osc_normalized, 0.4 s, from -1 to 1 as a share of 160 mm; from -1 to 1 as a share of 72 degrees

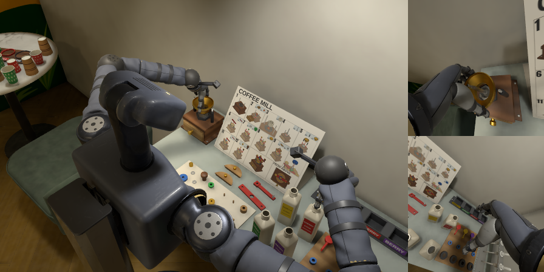R 441 -329 1140, 0 0 -100, 100 0 0, 96, tips 15 -12 123, 21 106 124, 4 106 125, -13 107 122, -28 104 102. L 640 373 961, -1 -3 -100, -87 -49 2, 93, tips 15 11 123, 21 -99 125, 4 -96 125, -13 -92 121, -28 -92 108. Base. Camera -221 -497 1939, 51 51 -70, 70 -71 -1

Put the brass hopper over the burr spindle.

[0.000, 0.000, 0.000, 0.000, 0.000, 0.000, -1.00, 0.000, 0.000, 0.000, 0.000, 0.000, 0.000, 0.000, 0.000, 0.000, 0.000, 0.000, 0.000, 0.000, 0.000, 0.000, 0.000, 0.001, -0.064, -0.004, 0.000, -0.001, -0.63, 0.000, 0.000, 0.000, 0.000, 0.000, 0.000, 0.000, 0.000, 0.000, 0.000, 0.000, 0.000, 0.000, 0.000, 0.000, 0.000, 0.000, 0.000]
